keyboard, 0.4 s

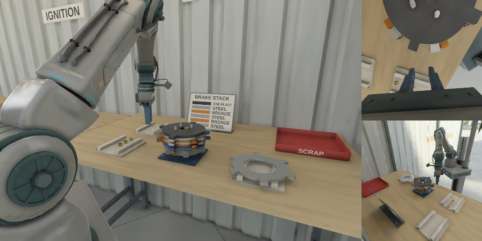R -137 225 831, 0 100 1, -1 1 -100, 30. Base. Camera 370, 0 27 96, 100 2 0

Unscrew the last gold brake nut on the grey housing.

> d99 r15 s38 e32
